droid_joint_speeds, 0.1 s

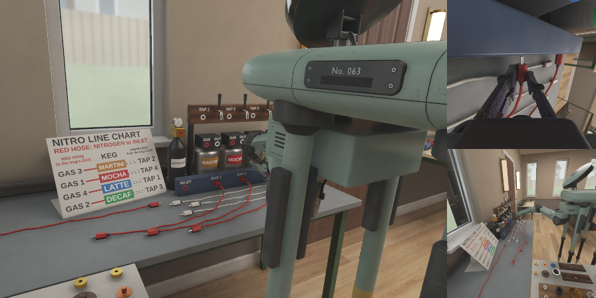R joints 59 101 -113 73 67 -73 18, 821 -424 787, 15 -62 -77, 1 -78 63, 19. Torso joints 600. Base. Camera -226 467 1271, 83 -49 -25, -50 -87 5

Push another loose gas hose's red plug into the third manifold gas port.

[-0.07, -0.04, 0.01, -0.13, 0.00, 0.00, -0.06, 1.00, 0.001, 0.000, 0.000, 0.00]
